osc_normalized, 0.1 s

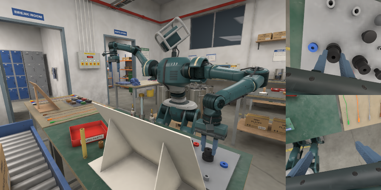R 286 -437 363, 0 0 -100, 0 -100 0, 110. L 428 426 48, 0 -1 -100, 3 -100 1, 31. Base. Camera 984 591 395, -70 -68 -20, -70 72 -2

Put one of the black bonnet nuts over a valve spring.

[0.000, 0.000, 0.000, 0.000, 0.000, 0.000, -1.00, -0.009, -0.031, 0.116, 0.001, 0.001, 0.082, 0.63, 0.000, 0.000, 0.000]
